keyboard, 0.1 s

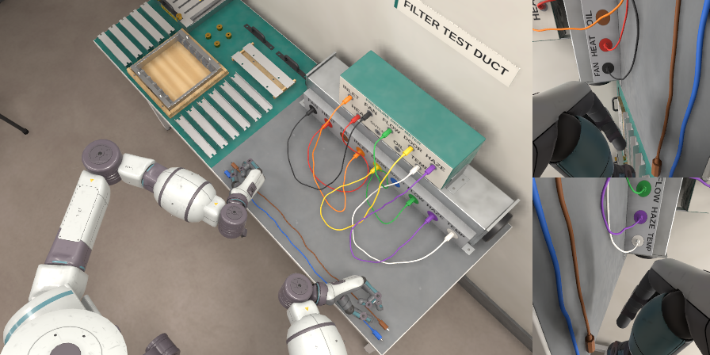R 143 1421 182, 65 48 -59, 70 -7 71, 10, tips 21 37 153, 23 80 155, 9 54 93. L -257 1415 656, -47 48 74, -82 8 -57, 10, tips 21 -37 153, 24 -80 155, 9 -54 92. Base. Camera 1479, -11 91 40, 99 12 0

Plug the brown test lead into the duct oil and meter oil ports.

R> d1 f1 L> f1
